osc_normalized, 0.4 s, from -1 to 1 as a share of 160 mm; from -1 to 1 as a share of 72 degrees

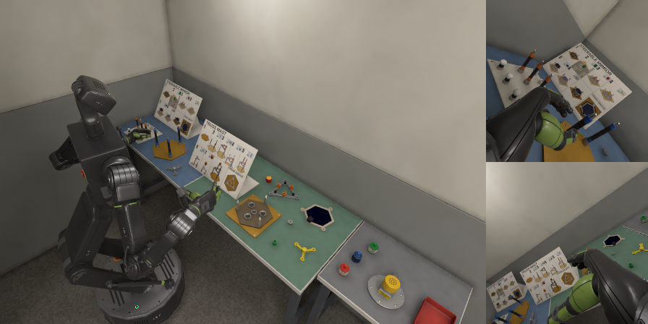R 274 -381 377, 23 92 -31, 97 -25 0, 96, tips 15 -12 123, 21 106 124, 4 106 125, -13 107 122, -28 104 102. L 344 478 112, 94 -30 -18, -30 -95 4, 29, tips 15 -25 124, 24 -68 126, 7 -69 125, -10 -40 66, -21 -39 60. Base. Camera -64 -1099 1141, 46 63 -63, 82 -57 4

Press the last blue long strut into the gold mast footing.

[0.002, 0.004, 0.001, 0.000, 0.000, 0.000, -1.00, 0.000, 0.000, 0.000, 0.000, 0.000, 0.000, 0.000, 0.000, 0.000, 0.000, 0.000, 0.000, 0.000, 0.000, 0.000, -0.002, 0.003, 0.169, 0.075, 0.180, -0.047, 0.40, 0.000, 0.000, 0.000, 0.000, 0.000, 0.000, 0.000, 0.000, 0.000, 0.000, 0.000, 0.000, 0.000, 0.000, 0.000, 0.000, 0.000, 0.000]
